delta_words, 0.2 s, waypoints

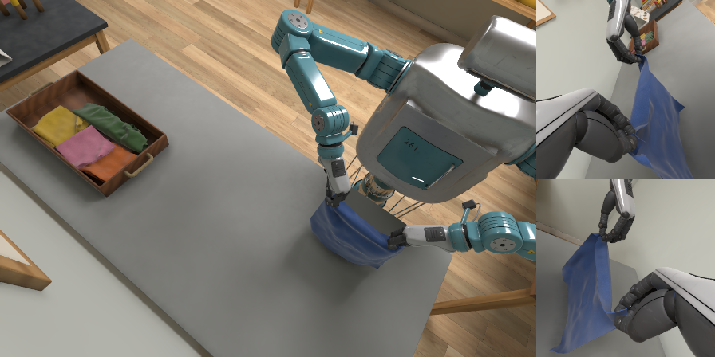R 260 710 341, 2 100 -8, 28 -8 -96, 0, tips 15 42 122, 21 55 124, 4 54 123. L 434 717 215, -9 100 1, 99 9 -7, 0, tips 16 -43 122, 20 -57 124, 4 -58 124. Base. Camera 1792, 10 87 48, 99 -12 0

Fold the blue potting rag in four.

R left 3 down 15 near 3t502508497i499492497m500499500 L left 2 down 16 near 4 tipaway 0 close 1t501492497i500506498m500502499 B500500500
